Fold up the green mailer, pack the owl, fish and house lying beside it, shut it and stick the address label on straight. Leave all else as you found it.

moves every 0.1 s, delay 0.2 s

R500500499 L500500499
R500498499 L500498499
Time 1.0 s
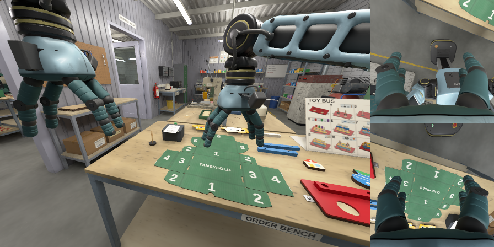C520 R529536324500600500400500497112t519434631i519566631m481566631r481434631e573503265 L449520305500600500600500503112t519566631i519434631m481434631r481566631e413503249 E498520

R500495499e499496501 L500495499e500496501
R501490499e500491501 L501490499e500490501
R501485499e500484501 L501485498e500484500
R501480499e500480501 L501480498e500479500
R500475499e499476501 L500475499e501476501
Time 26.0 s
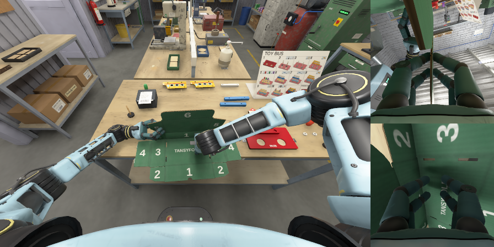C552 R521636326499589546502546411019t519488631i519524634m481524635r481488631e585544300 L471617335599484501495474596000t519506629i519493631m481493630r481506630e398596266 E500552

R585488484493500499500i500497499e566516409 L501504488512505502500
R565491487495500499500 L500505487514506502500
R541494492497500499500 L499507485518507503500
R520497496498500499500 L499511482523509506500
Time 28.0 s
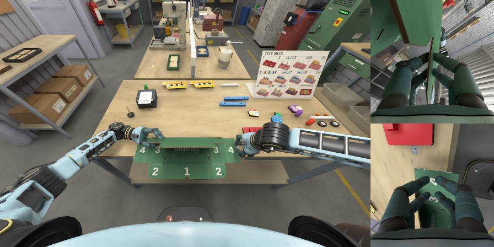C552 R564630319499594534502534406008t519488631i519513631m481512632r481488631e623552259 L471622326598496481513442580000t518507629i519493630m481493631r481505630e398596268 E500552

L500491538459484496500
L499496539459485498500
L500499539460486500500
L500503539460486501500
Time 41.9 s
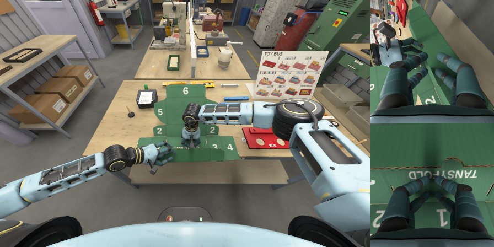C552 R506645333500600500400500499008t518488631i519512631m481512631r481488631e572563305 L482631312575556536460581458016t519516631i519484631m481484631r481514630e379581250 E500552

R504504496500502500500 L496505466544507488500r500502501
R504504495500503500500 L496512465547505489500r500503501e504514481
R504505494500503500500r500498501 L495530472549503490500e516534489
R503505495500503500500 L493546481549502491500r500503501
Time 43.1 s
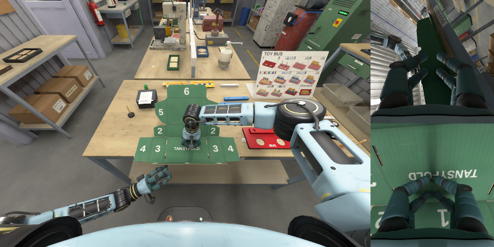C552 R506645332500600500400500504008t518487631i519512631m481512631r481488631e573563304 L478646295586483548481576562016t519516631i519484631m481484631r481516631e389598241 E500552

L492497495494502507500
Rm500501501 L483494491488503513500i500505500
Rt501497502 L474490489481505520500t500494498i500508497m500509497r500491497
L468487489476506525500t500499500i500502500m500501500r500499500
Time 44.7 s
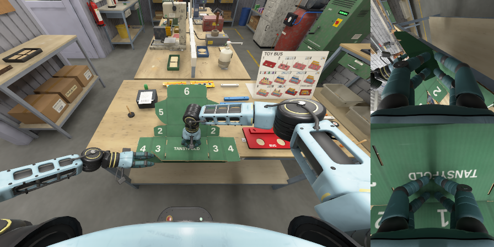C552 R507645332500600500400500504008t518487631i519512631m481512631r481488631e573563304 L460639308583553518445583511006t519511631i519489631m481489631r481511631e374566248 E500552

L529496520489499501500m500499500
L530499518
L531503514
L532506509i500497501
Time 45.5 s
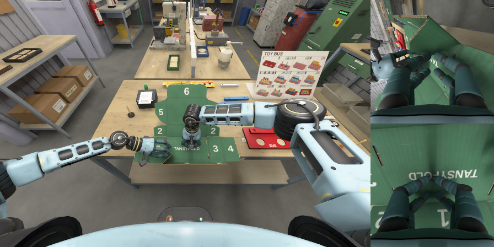C552 R507645332500600500400500504008t519488631i519512631m481512631r481488631e573563304 L480639318582556508444583495006t519511631i519489631m481489631r481511631e384577266 E500552

L508502493
Rm500503502 L502500498i500501500
L493497507
L483494515
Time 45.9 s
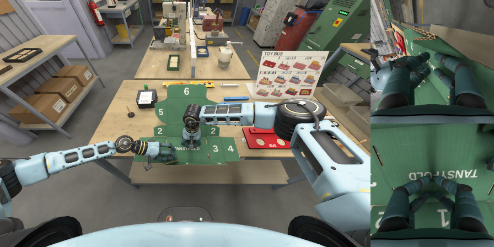C552 R507645332500600500400500504008t519488631i519512631m481512631r481488631e573563304 L484641315582556508444583495007t519511631i519488632m481489631r481511631e384578267 E500552

L473490518
L467487516
L465490512
Rt501500501 L466495507
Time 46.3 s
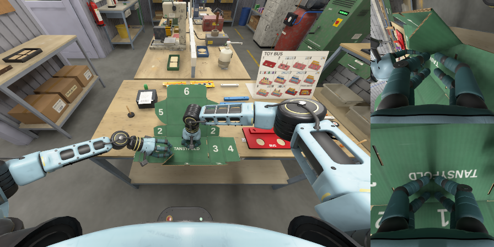C552 R506645332500600500400500504008t519488631i519512631m481512631r481488631e573563304 L476638321582556508444583495006t519511631i519489631m481489631r481511631e382576265 E500552

L465500504
Rm500503501r500496501 L464501503500499500500
L462500511500495500500
L461500521500488500500
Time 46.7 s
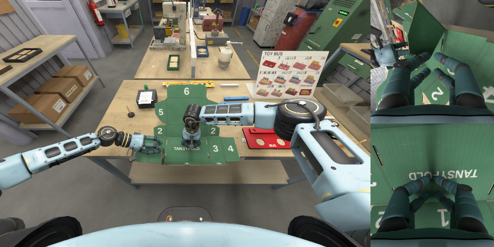C552 R507645332500600500400500504008t519488631i519512631m481512631r481488631e573563304 L463636323582556509444583495006t519511631i519489631m481489631r481511631e379573261 E500552

L460501536499479500500
L462502547498473500500
L469504560496473501500
L481505567494476501500
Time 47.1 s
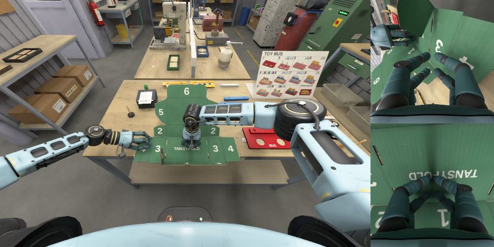C552 R507645332500600500400500504008t519488631i519512631m481512631r481488631e573563304 L449637333579556524447583483006t519511631i519489631m481489631r481511631e378571258 E500552

L498505567494481501500
L513505559494486501500
L527504541496492501500
Rm500503501 L534503521497495501500
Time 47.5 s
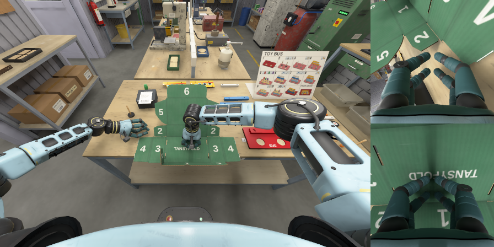C552 R507645332500600500400500504008t519488631i519512631m481512631r481488631e573563304 L445638353572558538452581466006t519511631i519489631m481489631r481511631e382574265 E500552

L530502500
L520501485500499501500
Ri500501501 L508500475501503500500
L501498470502508499500
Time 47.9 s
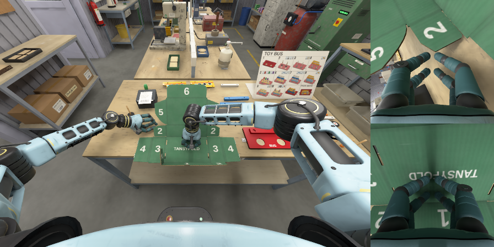C552 R506645332500600500400500504008t519488631i519512631m481512631r481488631e573563304 L455640359569560540454579460006t519511631i519489631m481489631r481511631e387576273 E500552

L501497467503515499500
L505496467504521499500
L513496470505525498500
Rr500496502 L521496474505526498500i500502499
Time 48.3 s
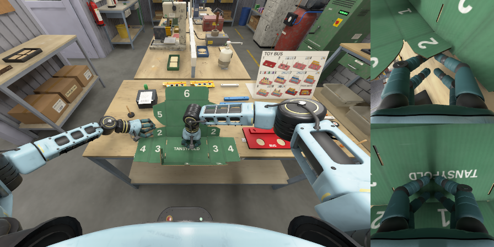C552 R507645332500600500400500504008t519488631i519512631m481512631r481488631e573563304 L455639348575559531449581470007t519511631i519488632m481489631r481511631e384575268 E500552

L527496477505524499500
L531495479504519499500
L532496480503513500500
L533498481501507500500
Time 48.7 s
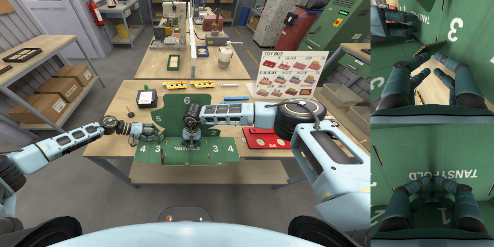C552 R507645332500600500400500504008t519488631i519512631m481512631r481488631e573563304 L464637339582556512445583490005t519511631i519490630m481489631r481511631e386577270 E500552

L533503484
L533506489
L531509498i500499501e513506514
Rt501499500 L529509506
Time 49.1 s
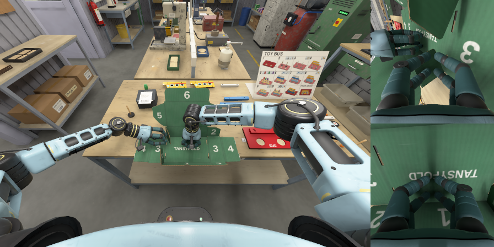C552 R507645332500600500400500504008t519488631i519512631m481512631r481488631e573563304 L475638334582556508444583494005t519511631i519490631m481491630r481511631e388579272 E500552

L522508510m500498501
L515506511
Ri500501501m500503502
L502501502
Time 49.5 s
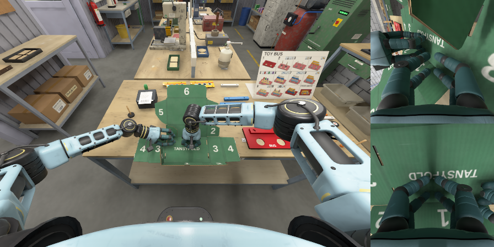C552 R506645332500600500400500504008t519488631i519512631m481512631r481488631e573563304 L482640336583556508444583494006t519511631i519489631m481489631r481511631e392581276 E500552

L493498492
Rr500497501 L484494483
L472489485
L466487493
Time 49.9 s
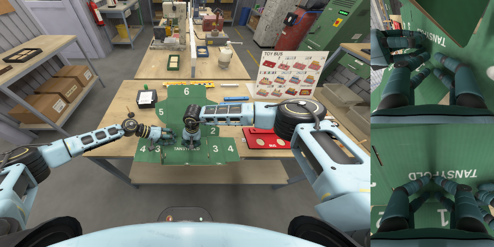C552 R506645332500600500400500504008t519487631i519512631m481512631r481487631e573563304 L481640334582556508444583494006t519511631i519489631m481489631r481511631e391580275 E500552

Rt500500501 L466490502
Ri500502501m500504501 L469496505
Rr500498501 L469499504
L468501502
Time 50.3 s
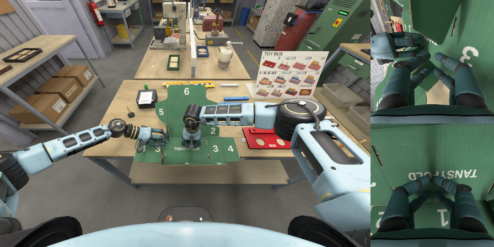C552 R506645332500600500400500504008t519487631i519512631m481512631r481487631e573563304 L470637333582556508444583494006t519511631i519489631m481489631r481511631e385577270 E500552

L476500500
Rt500500501
Rr500498502
hold
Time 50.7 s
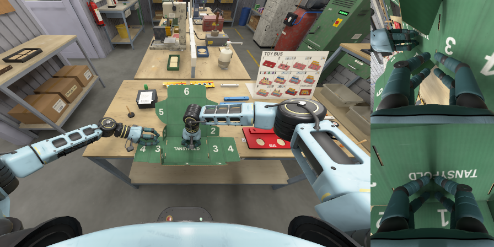C552 R507645332500600500400500504008t519488631i519512631m481512631r481488631e573563304 L461637334582556508444583494006t519511631i519489631m481489631r481511631e383576267 E500552

hold
R501500500
hold
Rr500497501
Ri500499500
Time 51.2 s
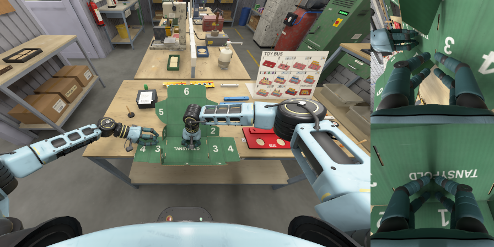C552 R507645332500600500400500504008t519489631i519513631m481513631r481488631e573563304 L461637334582556508444583494006t519511631i519489631m481489631r481511631e383575267 E500552

Rt499500499
R501499499500500500500i500499499m500500501
hold
Rm500499500r500499500
Rt501500500r500501499
Rt501496500i500504500m500503499r500498499 L500498498t500505500i500495500m500496500r500505500
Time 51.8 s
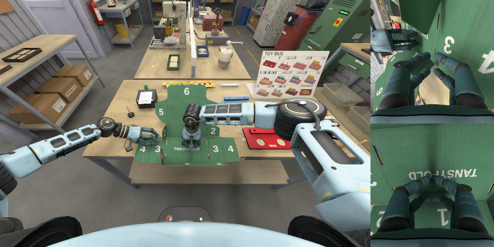C552 R507644331500600500400500504008t518488631i519512631m481514632r481486632e573563303 L461637333582556508444583494006t519511631i519489631m481489631r481511631e383575266 E500552

Rm500503499 L500488493500501503500t500517500i500483500m500484500r500517500
R502499498m500502499 L500474488500502508500t500517500i500483500m500483500r500517500
R505492496501500501500 L504460486499504517500
R511483494502499503500 L509452486499506525500
R523471491503499507500 L524455491498507533500
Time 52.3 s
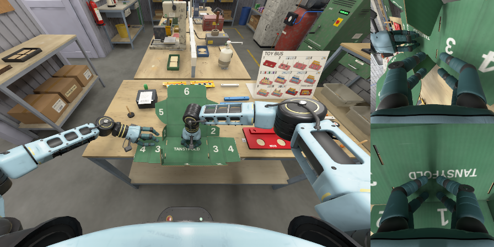C552 R507644331500600499400500504015t519484631i519516631m481516631r481484631e574563303 L460632331579560507440580495035t519526631i519475632m481475632r481525632e381570264 E500552

R537462487505498511500 L539465497498505539500
R551459482506498516500 L556480503499503542500
R561462478508497520500 L567493506500501542500
R566473472509496523500 L567510506501500537500
